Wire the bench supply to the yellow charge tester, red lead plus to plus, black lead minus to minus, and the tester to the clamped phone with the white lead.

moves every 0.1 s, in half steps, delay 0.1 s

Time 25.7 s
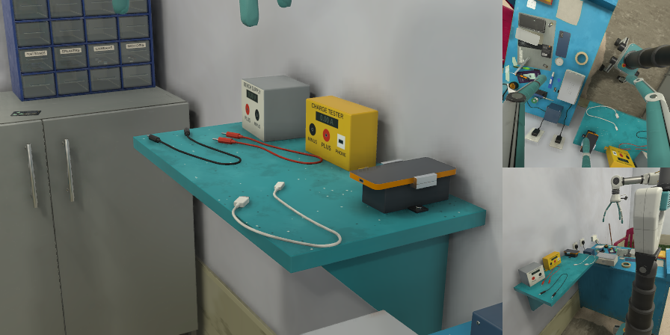C518 R493512417500600500470500595175t500404700i583548700m417548700e437440349

R497498503
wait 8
R497498503
R497506509t500506500i495497500m505497500
R498512517t500512500i490494500m510494500
R498512517t500511500i490494500m510494500
Rt500511500i491495500m509495500
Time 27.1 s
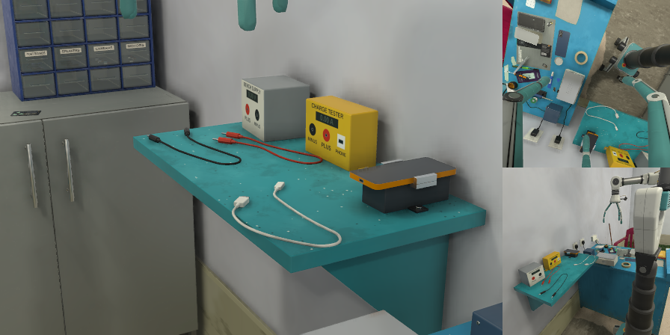C518 R493514418500600500470500595159t500414700i575543700m425543700e437439349

Rt500511500i490495500m510495500
Rt500511500i491495500m509495500
Rt500511500i491495500m509495500
Rt500511500i491494500m509494500
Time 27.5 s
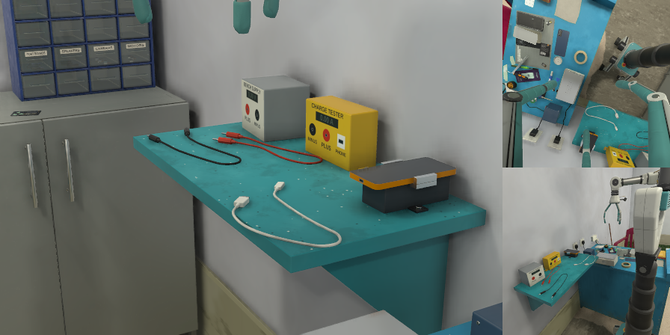C518 R493514419500600500470500595128t500430700i561536700m439536700e438438350

Rt500511500i491494500m509494500
Rt500511500i490494500m510494500
R496494502t500511500i490495500m510495500
Rt500511500i490495500m510495500
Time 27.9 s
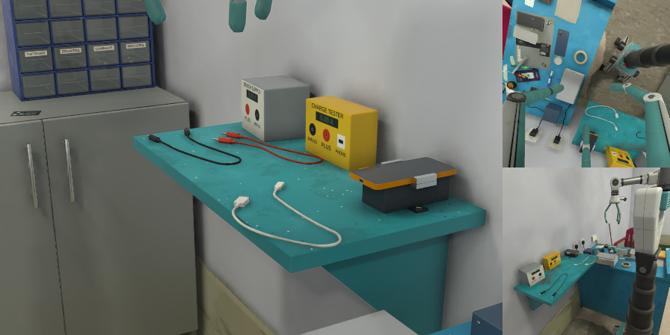C518 R493514419500600500470500595098t500446700i548528700m452528700e438438350

Rt500512500i490494500m510494500
Rt500512490i490494495m510494495
R497498503t500512478i490494484m510494484
Rt500512471i490494473m510494473
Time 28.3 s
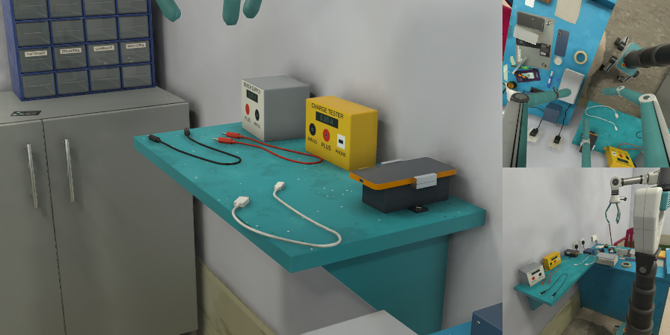C518 R493514419500600500470500595063t500463687i533519692m467519692e438438350

Rt500511480i491495475m509495475
Rt500510491i491495486m509495486
Rt500509498i491495495m508495495
R497500503t500505500i491495499m509495499
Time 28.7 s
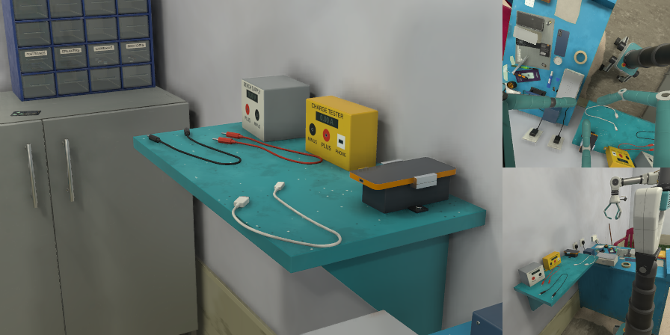C518 R493514419500600500470500595034t500478667i520512668m479512668e438438350

R497508503t500505500i495497500m505497500e493506499
R497522503t500505500i496498500m504498500e490510502
R497538503t500502499i498499499m502499499e489520503
R497550503t500504498i494497497m506497497e490530505
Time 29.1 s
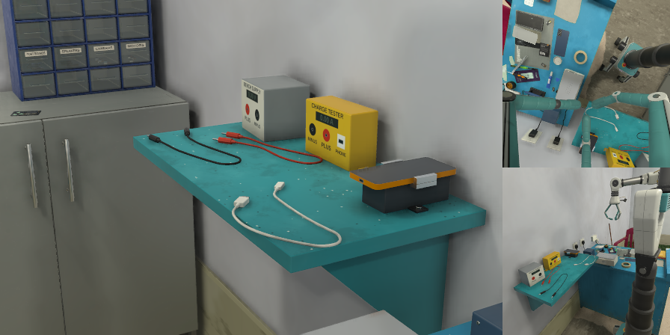C518 R493518419500600500470500595020t500484667i514508667m486508667e437438351

R499562501t500501500i499499500m501499500e493538505
R499562501t500503499i497498499m503498499e494544503
R499556501t500499502i502501502m498501502e496548502
R497552503t500499501e496550499
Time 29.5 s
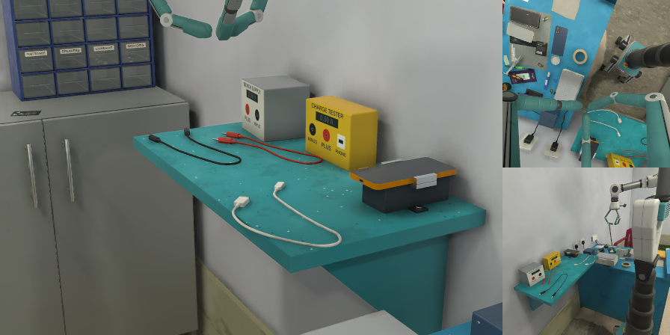C518 R493528419500600500470500595014t500486666i511507666m489507666e436444352

R497548503e496550499
R497550503e497550500
R499550501e497550500
R499550501e499550499
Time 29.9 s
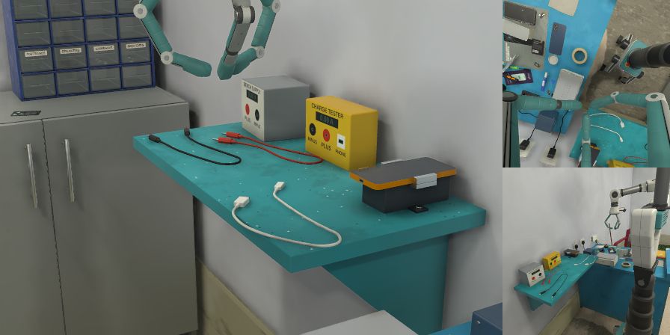C518 R493537419500600500470500595018t500485667i513508668m487508668e436451353

R499544501e499548499
R497544503e499548499
R497542503e499548499
R497544503e497548500
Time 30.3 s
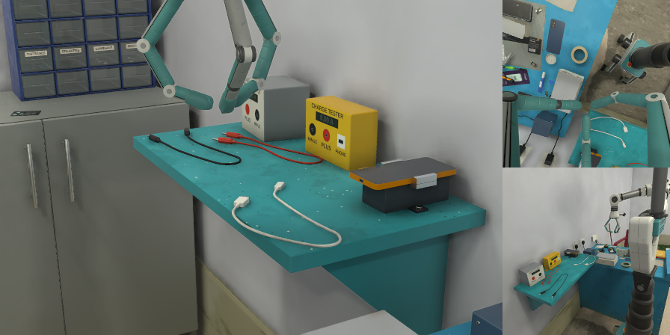C518 R493545419500600500470500595018t500485667i513508668m487508668e436457353

R497546500e497548500
R496544502e496546499
R496540502e494542500
R497528503e490538502
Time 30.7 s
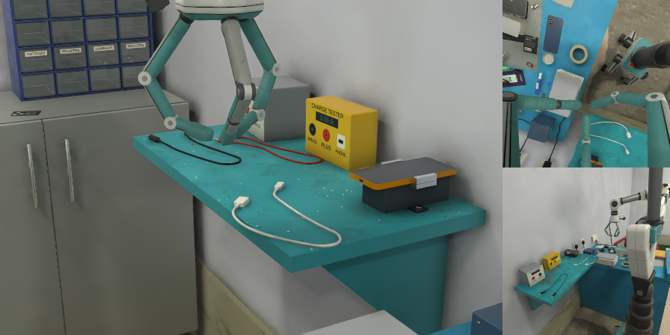C518 R493553419500600500470500595018t500485667i513508668m487508668e435464354

R496516502e489524503
Re490512502
hold
hold
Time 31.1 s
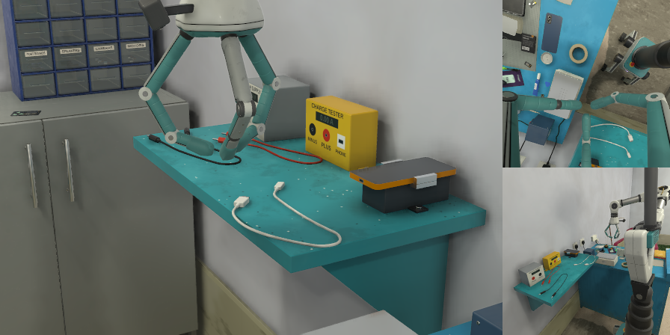C518 R493555419500600500470500595018t500485667i513508668m487508668e434466355

hold
hold
hold
R499500501501498499500
R499502499501496499500
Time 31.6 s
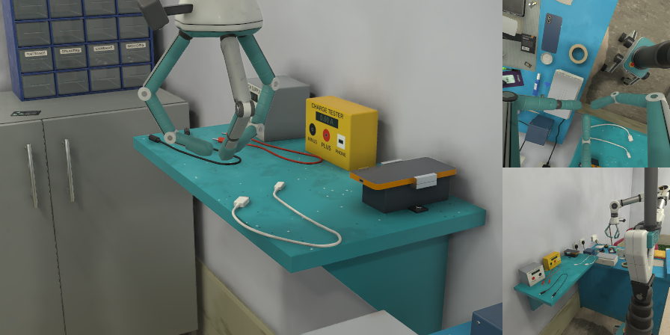C518 R493555419500600500470500595018t500485667i513508668m487508668e434466355

R498504496503492497500
R497508494506490497500
R497512494507486495500
R497516497508482494500
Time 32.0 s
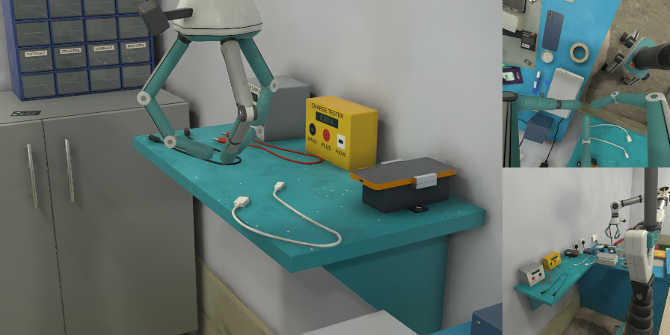C518 R493556418501600503466498594018t500485667i513508668m487508668e432470352

R500518500510478493500
R500522506512472492500e487572464
R502526513512468490500e491584462
R502530521514464488500e496588466
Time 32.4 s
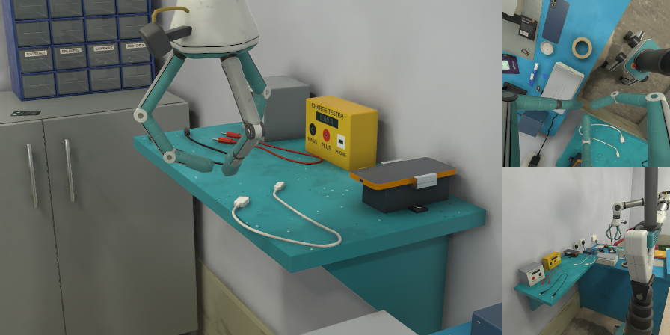C518 R494559418504600508455495589018t500485667i513508668m487508668e430477348

R503530532514458485500e503592473
R503530544514454485500e512594478
R506528555513448483500e522596485
R507528566512444481500e531588493
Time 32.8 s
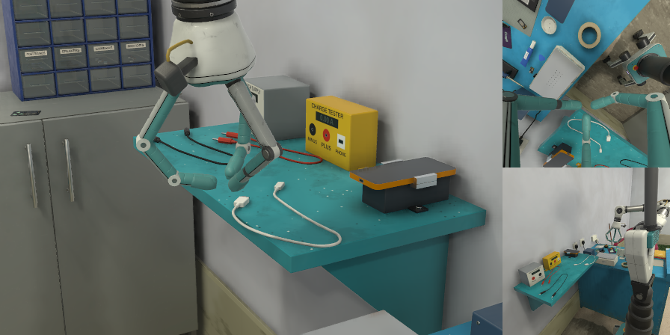C518 R495564423508598518435492576018t500485667i513508668m487508668e431492343

R509524579510440477500e541582503
R509520587508438474500e551576509
R511512594506436473500e556572516
R507506599503432470500
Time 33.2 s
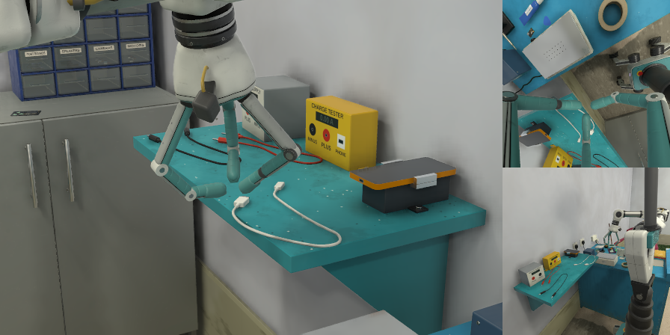C518 R497569437513595529411498546018t500485667i513508668m487508668e441512344

R504502605502432469500e570546530
R503496606499430466500e569528531
R501490608496428463500e574510538
R497486609494426459500e577508547
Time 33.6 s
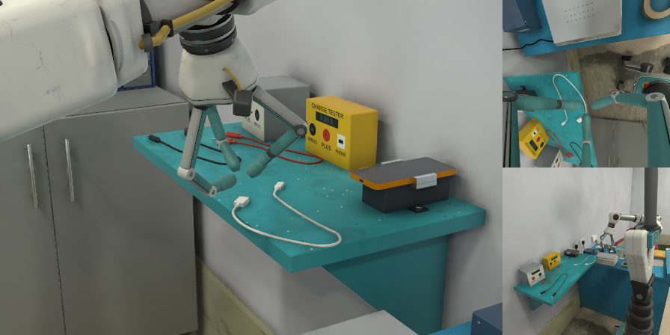C518 R498570451516593534402511515018t500485667i513508668m487508668e450519348

R495484602491430462500e574500547
R493484589490438464500e565494544
R492482580489442465500e558480543
R491482571487446467500e552478540
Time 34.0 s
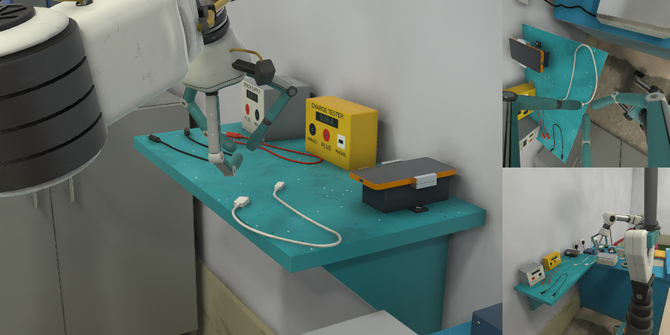C518 R498568469521590538409532474018t500485667i513508668m487508668e464519357

R492482561488452469500e544474535
R492484553489458471500e535474533
R492486544489464474500e529476530
R491488536491468478500e521476525
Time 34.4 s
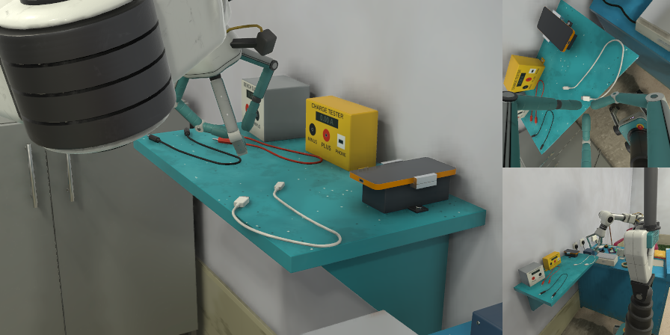C518 R498565481527588539430546445018t500485667i513508668m487508668e475514366

R493490529491476483500e518482519
R495492520492482488500e510484512
R496494513494488492500e504490501
hold
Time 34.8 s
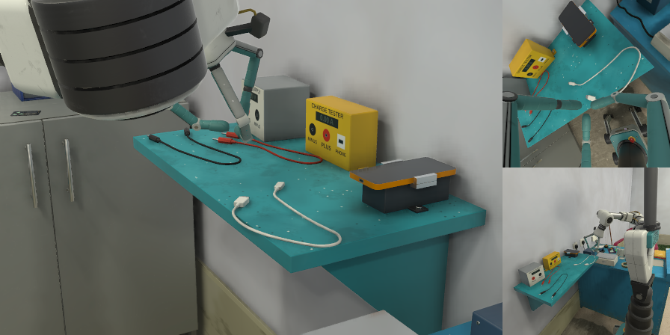C518 R497564485530587538443549433018t500485667i513508668m487508668e479511370

hold
hold
R497516503
R496536504501500499500
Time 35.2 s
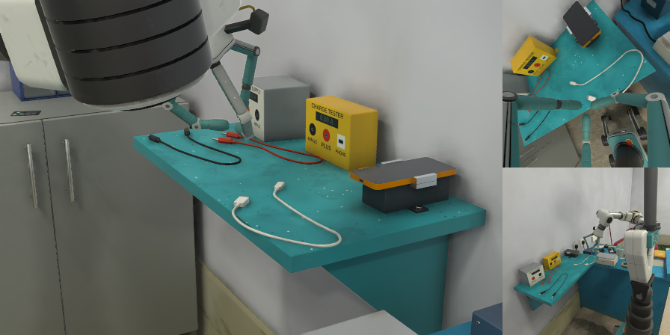C518 R497564485531587538445549432018t500485667i513508668m487508668e479511370

R496564504
R496580502
R496582502
R496572502
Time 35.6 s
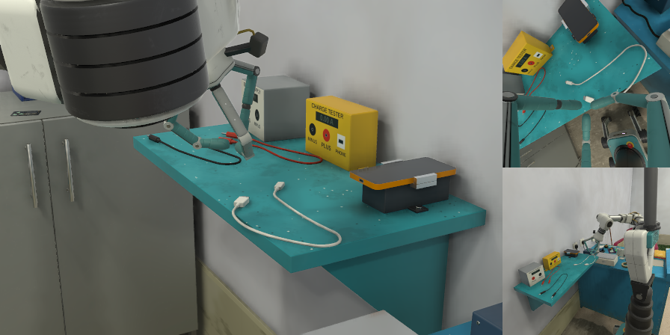C518 R497572486531587539446550432018t500485667i513508668m487508668e479514370

R497556500
R497540500
R497522500
hold
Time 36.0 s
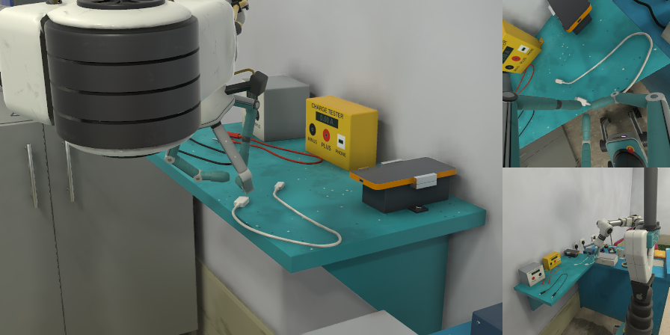C518 R497583486531587539446550432018t500485667i513508668m487508668e478519369

R497502503
hold
hold
hold
hold
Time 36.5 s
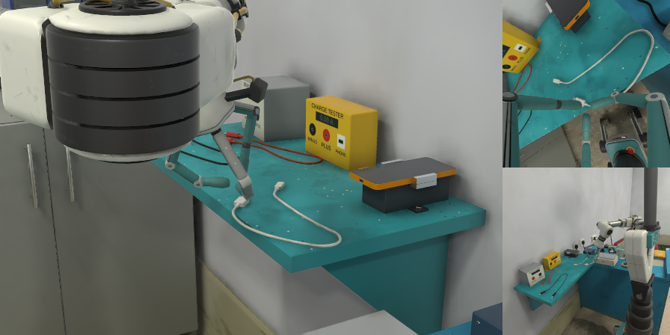C518 R497585486531587539446550432018t500485667i513508668m487508668e478520369

R502510518497500503500e513500515
R505524532493500505500e533502538
R509534538493500505500e534510543
R507538531
R501532517
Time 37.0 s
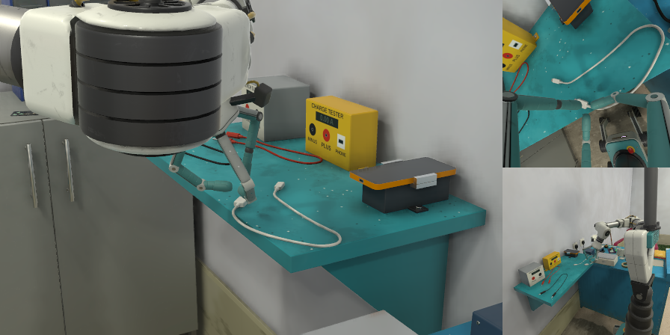C518 R498588489529588537445547431018t500485667i513508668m487508668e482520375

R497526509
R499514504500500500500
hold
hold
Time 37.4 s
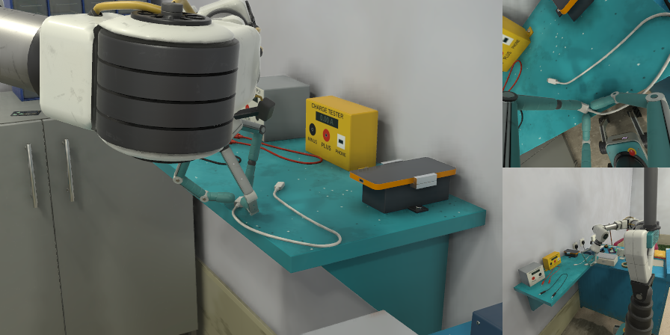C518 R499593491529589536444546431018t500485667i513508668m487508668e484523377

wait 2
R496502502
R496504502
R496506502
R499506501
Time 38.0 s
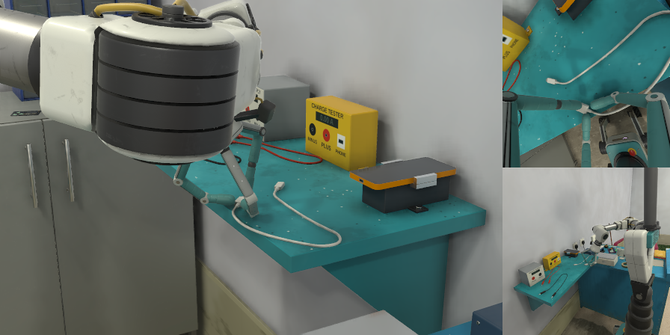C518 R499594491529589536444546431018t500485667i513508668m487507667e484523377

R499508501
R499508501
R499496501
Rm499503503
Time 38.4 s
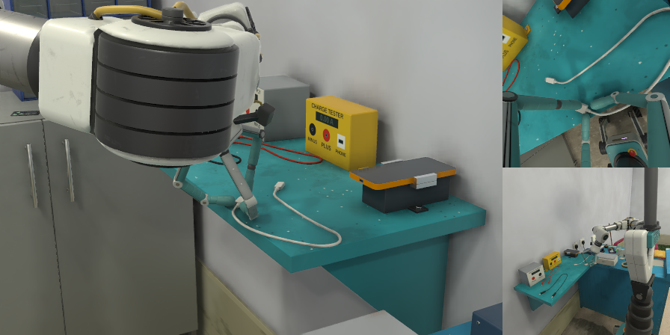C518 R498595491529589536444546431017t500485667i513508668m487506665e484523377

hold
Rm498502503
Rm499500500
Rm500499499
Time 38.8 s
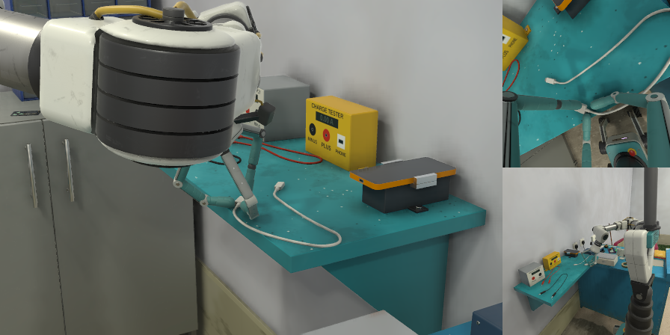C518 R499594491529589536444546431018t500485667i513508668m486509669e484523378

hold
hold
hold
R497502500t500504500i496498500m504498500
R496504499t500505500i496497500
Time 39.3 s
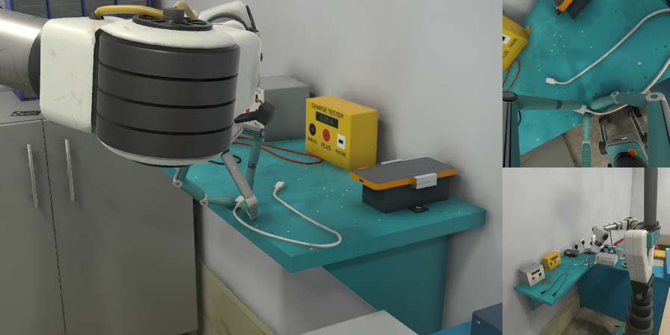C518 R499594491529589536444546431018t500485667i513508668m486508668e484523378

R496504496499500501500t500505500i496497500m504498500
R494502497t500505500i496497500m504497500
R496500499t500505500i495498500m504497500
Rt500505500i495498500m501500500
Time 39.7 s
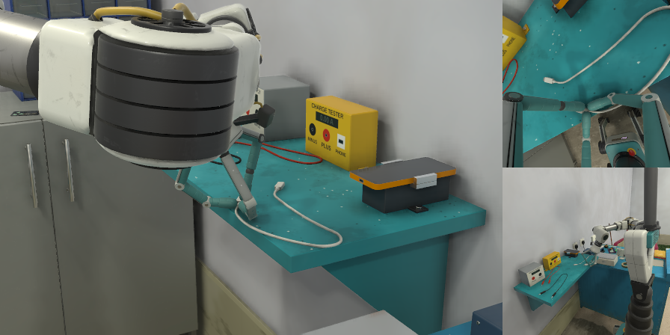C518 R498595491528589536444545431004t500492667i507504668m492505668e484523377

Rt500505500i496498500m500500499
R500500500t500502499i497498498m504498498
R507500498t500503497i495496496m506496497
R517498497499498499500t500504497i495496496m507496497
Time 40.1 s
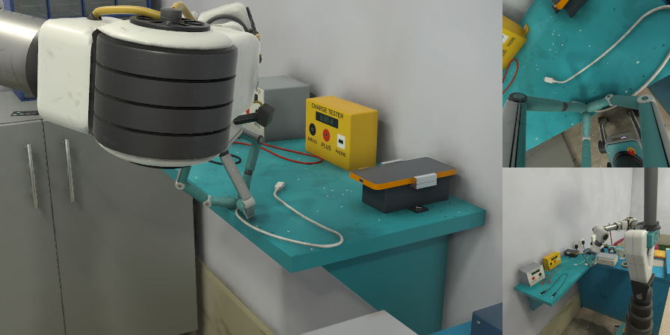C518 R498595491528589536444545431000t500495668i504503668m493504667e484523377

R531496493499494499500t500505497i494496496
R539496493500492500500m506497497
R541496491500492500500t500506497i493496495m507496496
R537498493501492499500i492495495m508496496
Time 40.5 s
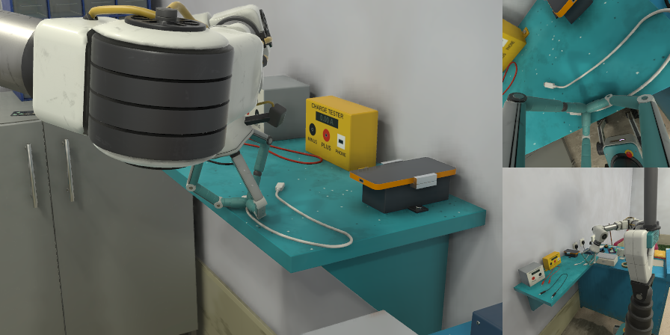C518 R503595490527589536446545429000t500495667i504503667m495503667e483523376

R527498495t500507496i491495494m508495495
R520498496501496499500i490494494m509495495
R510498498500498500500
hold
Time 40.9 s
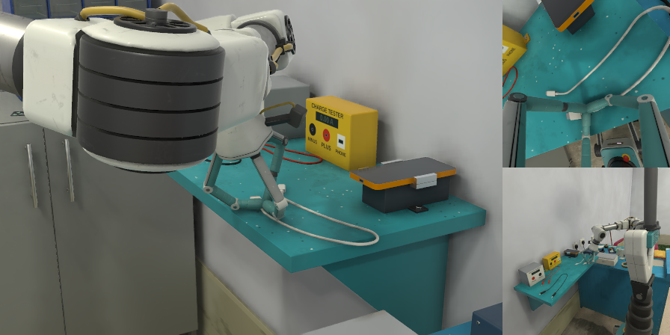C518 R508595489526589537449546427000t500495666i504503667m495503667e481523374

hold
hold
hold
Rt500503497i495497496m505498496
Rt500495500i503502499m498502500
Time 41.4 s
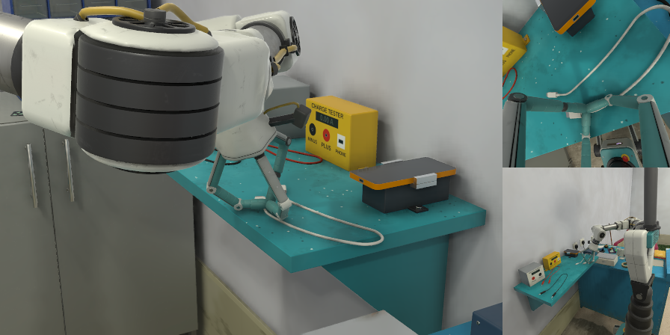C518 R509595488526589537449545427000t500495666i504502667m495503667e481523374

Rt500490501i509505500m492505501
hold
Rt500495501i506503501m494503501
Rm496502501
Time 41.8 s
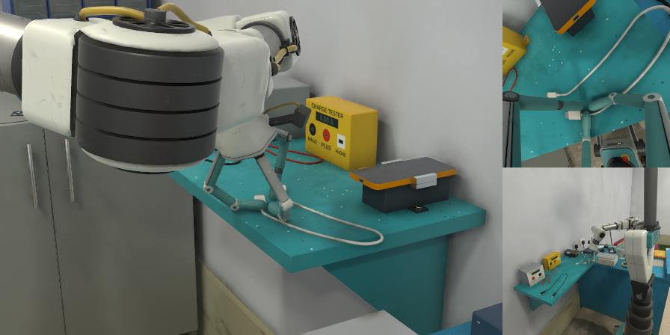C518 R509595488526589537449545427013t500486667i511506667m489506667e481523374

Rm497502501
hold
R499496501m498501501
R497492503
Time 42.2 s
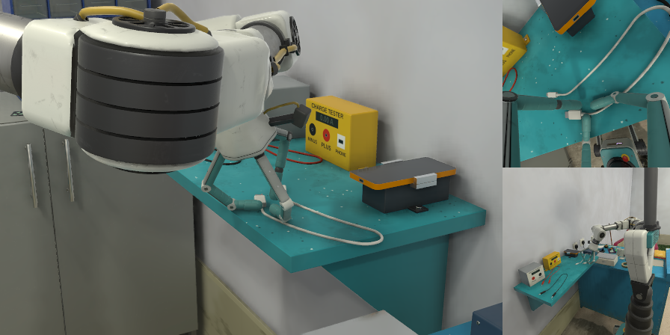C518 R509595488526589537449545427018t500485668i513507667m486508667e481523374

R500472511
R501452523500496500500m500500501
R506442549501482499500m501499500
R508446570501468499500m502499500e533482544
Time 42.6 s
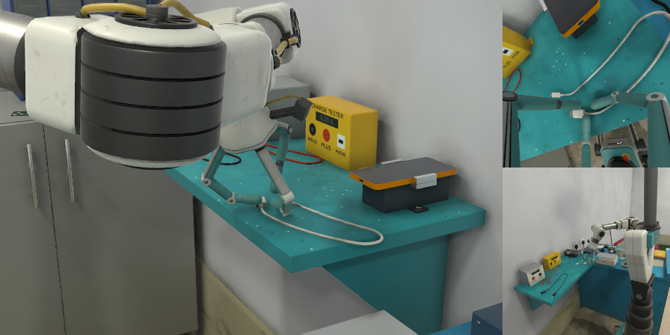C518 R509590490525589538450545426019t500485668i513507667m485508668e483521376

R510462575501462499500
R508476565501462499500
R503490544503470500500
R501498528503478500500
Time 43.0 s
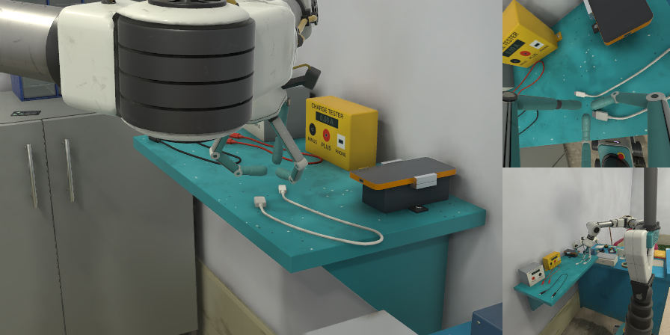C518 R510585501519589542464546419018t500485668i513507667m487508668e488520383

hold
R499500507501494499500
R497498503
hold
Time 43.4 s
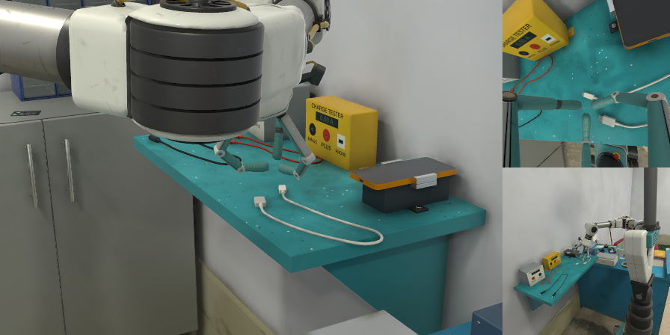C518 R511585505514588545473547416018t500485668i513507667m487507668e489521385

hold
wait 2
R510512507500492500500
R519528512500484500500
R523538513500484500500
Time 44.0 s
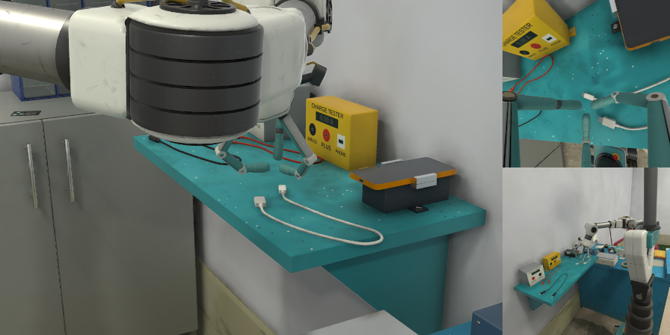C518 R512586505513588545476547415018t500485668i513507667m487507668e489522385

R517540511
R507532507
R502524504
R499514501
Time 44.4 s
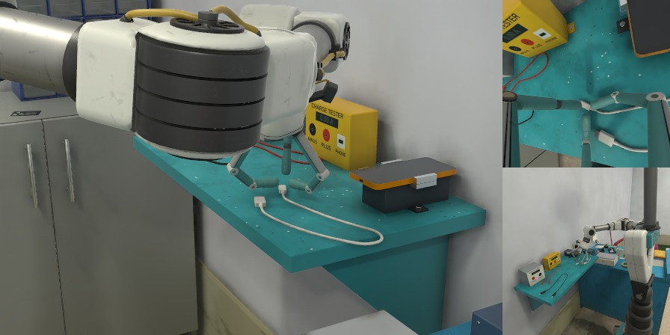C518 R514592507511588546480547414018t500485668i513507667m487507668e490525386

hold
hold
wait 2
R499502501
R499504501
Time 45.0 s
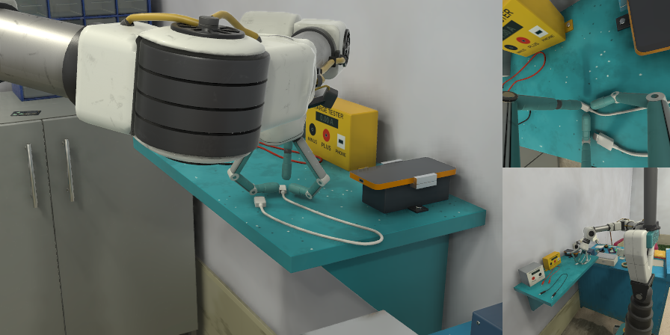C518 R514594507511588546480547414018t500485668i513507667m487507668e489526386

R497506503
R496506502
R496506502
R497506500
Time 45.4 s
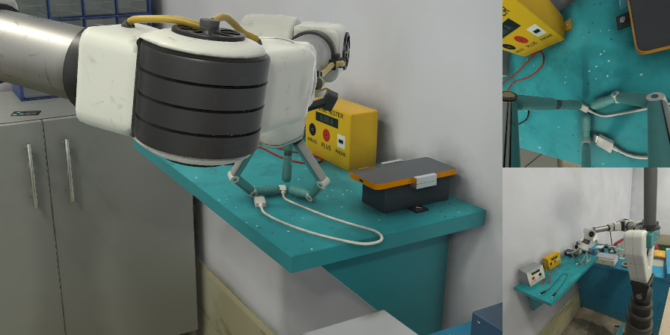C518 R514595507511588546480547414018t500485668i513507667m487507668e489526387

R499506501
R499506501
R499498501i500501501
Rm499502501
